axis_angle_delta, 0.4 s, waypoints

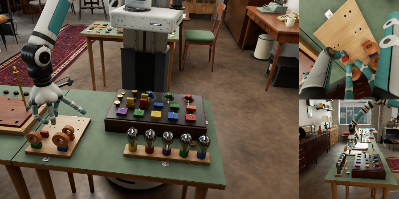R 681 -123 97, -1 0 -100, 98 18 -1, 31, tips 0 -24 146, 112 -37 129, 13 19 147, -14 19 147, -113 -36 129. Base. Camera 1265 424 633, -82 -23 -53, -29 96 3

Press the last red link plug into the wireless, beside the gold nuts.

position: 2.7 -2.9 -4.7; rotation: -0.56 -0.83 0.01 0.5; gripper: 3.2; thumb: 0.0 0.0 -0.1; index: 0.0 0.0 -0.1; middle: 0.0 0.0 0.0; ring: 0.0 0.1 0.0; little: 0.0 0.0 0.1
